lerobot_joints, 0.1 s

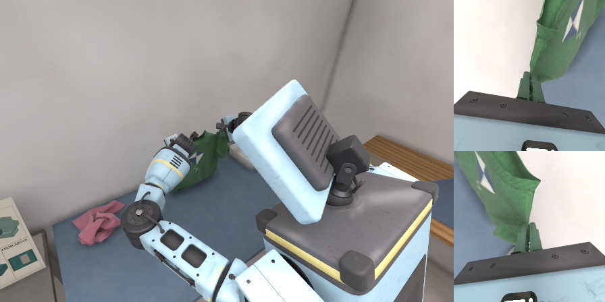R joints 114 26 -85 78 52 -63 -26, 729 -132 324, 78 8 -63, 63 -10 77, 4. L joints 114 26 -85 79 51 -62 -26, 727 125 322, 78 -9 -61, -62 -9 -78, 3. Torso joints 455. Base. Camera -63 443 911, 64 -51 -57, -61 -80 2
{"right_j1.pos": 114.2, "right_j2.pos": 26.0, "right_j3.pos": -85.0, "right_j4.pos": 78.3, "right_j5.pos": 52.2, "right_j6.pos": -63.1, "right_j7.pos": -26.2, "right_grip.pos": 4, "left_j1.pos": 113.7, "left_j2.pos": 26.1, "left_j3.pos": -84.7, "left_j4.pos": 79.3, "left_j5.pos": 51.2, "left_j6.pos": -62.4, "left_j7.pos": -26.1, "left_grip.pos": 3, "t1.pos": 454.9, "forward.pos": 0.0, "left.pos": 0.0, "turn_left.pos": 0.0}

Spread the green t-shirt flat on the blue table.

{"right_j1.pos": 112.6, "right_j2.pos": 29.1, "right_j3.pos": -85.5, "right_j4.pos": 85.5, "right_j5.pos": 51.7, "right_j6.pos": -65.2, "right_j7.pos": -23.0, "right_grip.pos": 6, "left_j1.pos": 112.7, "left_j2.pos": 28.9, "left_j3.pos": -86.1, "left_j4.pos": 86.1, "left_j5.pos": 51.5, "left_j6.pos": -64.7, "left_j7.pos": -22.1, "left_grip.pos": 5, "t1.pos": 456.2, "forward.pos": 0.0, "left.pos": 0.0, "turn_left.pos": 0.0}
